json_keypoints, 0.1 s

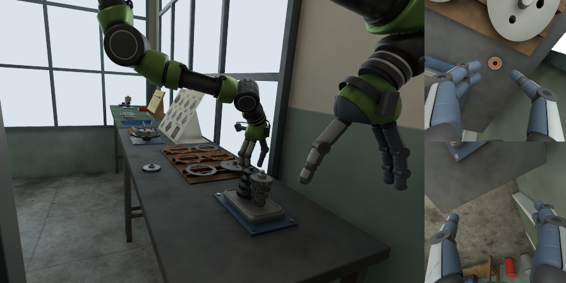R 637 -135 188, 0 0 -100, 100 0 0, 126, tips 0 -75 146, 12 74 147, -12 74 147. L 588 266 63, 0 0 -100, 77 64 0, 50, tips 0 34 145, 12 -33 146, -12 -33 146. Base. Camera 387 -473 319, 8 97 -24, 100 -7 6
{"right": {"points": [636.9, -134.6, 308.2, 563.5, -134.7, 188.4, 709.6, -134.6, 188.0], "thumb": [0.0, -74.9, 145.6], "index": [11.5, 73.6, 146.7], "middle": [-11.5, 73.6, 146.7]}, "left": {"points": [587.7, 265.9, 183.4, 614.7, 288.5, 63.4, 560.8, 243.3, 63.4], "thumb": [0.0, 34.3, 145.3], "index": [11.5, -33.3, 146.4], "middle": [-11.5, -33.0, 146.3]}, "base": [0.0, 0.0, 0.000]}

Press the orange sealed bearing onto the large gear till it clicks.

{"right": {"points": [637.0, -134.6, 308.2, 563.6, -134.7, 188.4, 709.7, -134.7, 187.9]}, "left": {"points": [588.4, 266.1, 170.9, 612.2, 286.4, 50.9, 564.3, 245.6, 51.0], "thumb": [0.0, 29.8, 145.3], "index": [11.5, -28.8, 146.4], "middle": [-11.5, -28.4, 146.3]}, "base": [0.1, 0.0, 0.000]}
